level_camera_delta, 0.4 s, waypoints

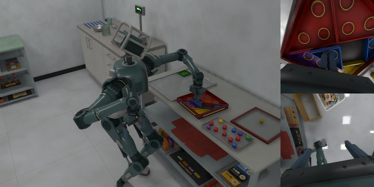R -73 901 1088, 0 100 0, -75 -1 -66, 110. L 385 1067 1624, 1 100 0, 73 0 -68, 4. Base. Camera 1118, -2 52 85, 100 5 0

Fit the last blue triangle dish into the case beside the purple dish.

L500511500500500500501 B500500500
